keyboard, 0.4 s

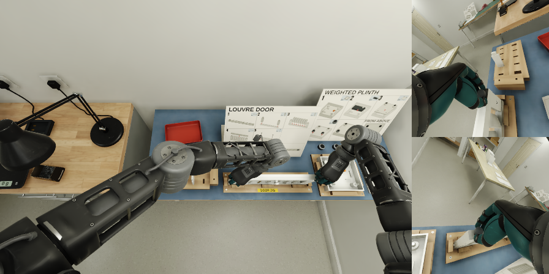R 481 753 141, 0 100 1, -57 1 -82, 15, tips 15 31 124, 24 61 125, 7 60 125, -10 43 56. L 133 763 142, 0 100 0, 85 0 52, 19, tips 15 -30 125, 23 -64 126, 6 -64 126, -10 -40 66. Base. Head 16 67. Camera 1732, 0 92 39, 100 0 0

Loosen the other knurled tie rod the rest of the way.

R> x15 L> r2 w1 q14 x18 thumb 2 -16 -6 index -1 8 -3 middle 0 6 -4 ring 0 0 -3
